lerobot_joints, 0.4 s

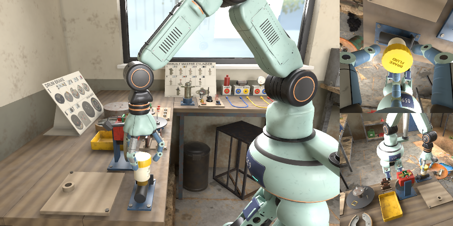R joints -13 27 104 -3 42 126, 467 107 130, 0 0 -100, -36 -93 0, 68, tips 0 -42 146, 36 21 146, -36 21 146. Torso joints 279. Base. Camera 421 731 486, -6 -95 -32, -100 6 0
{"j1.pos": -12.6, "j2.pos": 26.9, "j3.pos": 103.5, "j4.pos": -2.6, "j5.pos": 42.1, "j6.pos": 125.7, "grip.pos": 48, "thumb_x.pos": 0.0, "thumb_y.pos": -42.4, "thumb_z.pos": 146.2, "index_x.pos": 36.2, "index_y.pos": 21.1, "index_z.pos": 146.5, "middle_x.pos": -36.5, "middle_y.pos": 21.0, "middle_z.pos": 146.2, "t1.pos": 279.0, "forward.pos": 0.0, "left.pos": 0.0, "turn_left.pos": 0.0}

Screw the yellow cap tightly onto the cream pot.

{"j1.pos": -12.5, "j2.pos": 26.8, "j3.pos": 103.7, "j4.pos": -2.6, "j5.pos": 41.9, "j6.pos": 80.7, "grip.pos": 49, "thumb_x.pos": 0.0, "thumb_y.pos": -42.7, "thumb_z.pos": 146.2, "index_x.pos": 37.0, "index_y.pos": 21.4, "index_z.pos": 146.5, "middle_x.pos": -37.3, "middle_y.pos": 21.3, "middle_z.pos": 146.3, "t1.pos": 279.0, "forward.pos": -0.1, "left.pos": 0.0, "turn_left.pos": 0.0}
